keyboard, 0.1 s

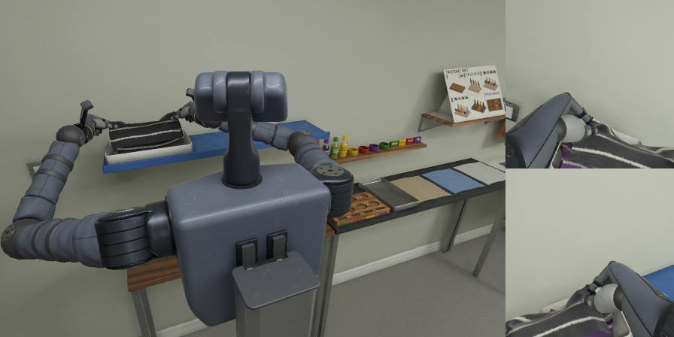R -300 354 1138, -88 41 24, 14 -26 96, 0, tips 15 39 125, 16 52 126, 7 45 63, -10 43 56, -22 42 51. L -506 363 1066, 51 40 76, 74 26 -63, 0, tips 15 -40 126, 17 -53 126, 7 -45 63, -10 -43 56, -22 -42 51. Base. Camera 1816, 0 45 89, 100 1 0

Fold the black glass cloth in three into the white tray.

-
